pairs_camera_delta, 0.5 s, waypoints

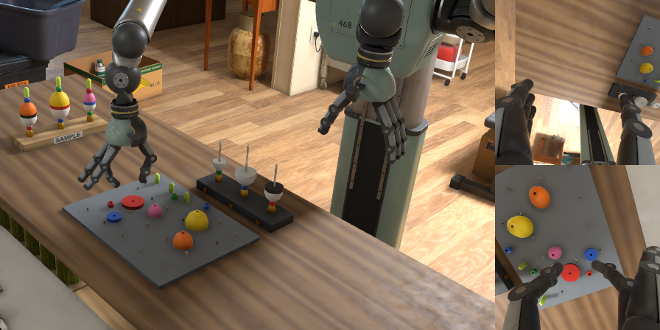R -267 30 1461, -1 94 35, -90 15 -42, 43, tips 0 -31 145, 23 99 133, 0 29 147, -23 101 131. L 209 -49 1200, -8 88 47, -82 -32 47, 126, tips 0 76 145, 23 -74 147, 0 -74 147, -23 -74 147. Base. Camera 844, 8 -88 -46

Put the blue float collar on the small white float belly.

R: position x=-40 y=+43 z=+17 rotation rx=-0.1 ry=+4.8 rz=+3.6 grip=+1 thumb thumb_x=+0 thumb_y=+1 thumb_z=-1 index index_x=+0 index_y=+4 index_z=-4 middle middle_x=+0 middle_y=+0 middle_z=+0 ring ring_x=+0 ring_y=+2 ring_z=-2 | L: position x=+0 y=+0 z=+0 rotation rx=+0.1 ry=+0.0 rz=+0.0 | base forward=+0 left=+0 turn_left=+0.0
